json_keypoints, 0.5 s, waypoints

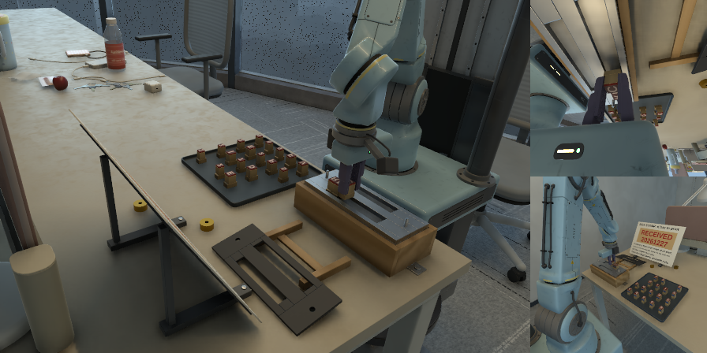R 426 189 841, -1 0 -100, 100 -1 -1, 17. Camera 930 608 1211, -54 -69 -49, -80 59 5
{"arm": {"points": [427.1, 188.7, 961.3, 407.6, 188.9, 841.5, 444.5, 188.4, 841.1]}}

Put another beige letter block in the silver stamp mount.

{"arm": {"points": [427.4, 185.9, 951.9, 411.7, 186.0, 832.0, 440.7, 185.6, 831.7]}}
